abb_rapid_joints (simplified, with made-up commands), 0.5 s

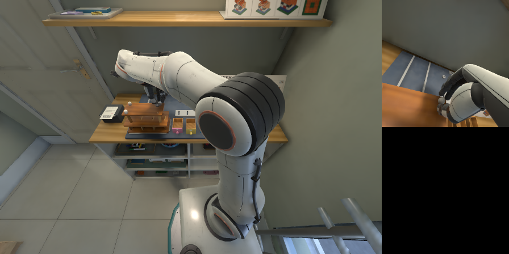R joints -35 11 94 -57 73 56, 607 258 197, 0 0 -100, 90 -45 0, 20, tips 21 46 177, 34 87 178, 9 87 178, -14 57 90, -30 56 83. Torso joints 393. Base. Camera 18 148 655, 64 -8 -77, -12 -99 0
MoveAbsJ [-35.4,11.0,93.5,-57.1,72.6,55.6], v10, fine, tool0;
g_MoveTo 19.9;
Set_thumb [21.4,45.9,176.9];
Set_index [33.9,87.1,178.3];
Set_middle [9.2,87.2,178.3];
Set_ring [-13.9,57.1,89.6];
Set_little [-30.3,55.9,82.6];
Set_torso [393.5];
Set_base [0.0,0.0,0.0];

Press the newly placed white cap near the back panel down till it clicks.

MoveAbsJ [-35.4,10.8,92.6,-57.1,73.7,54.5], v20, fine, tool0;
g_MoveTo 14.9;
Set_thumb [21.4,49.9,176.9];
Set_index [33.9,83.1,178.3];
Set_middle [9.3,83.2,178.3];
Set_ring [-13.9,57.1,93.3];
Set_little [-30.1,54.9,85.0];
Set_base [0.0,0.1,0.0];
